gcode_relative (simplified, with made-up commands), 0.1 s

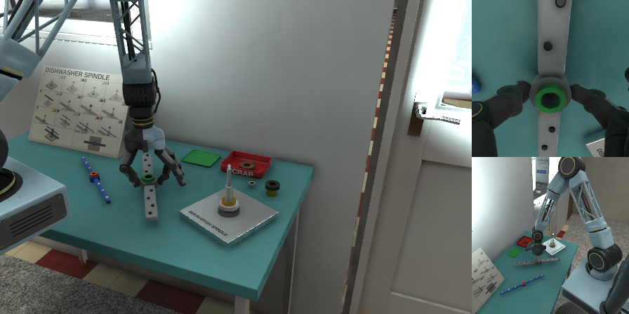R 519 35 56, 0 0 -100, 75 -67 0, 45, tips 0 -35 175, 30 99 174, 0 33 178, -30 98 175. Camera -197 -794 669, 73 52 -45, 58 -81 1

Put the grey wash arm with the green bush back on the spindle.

G91 G1 X1.5 Y-6.1 Z10.0 A0.0 B0.0 C0.5 S30.8
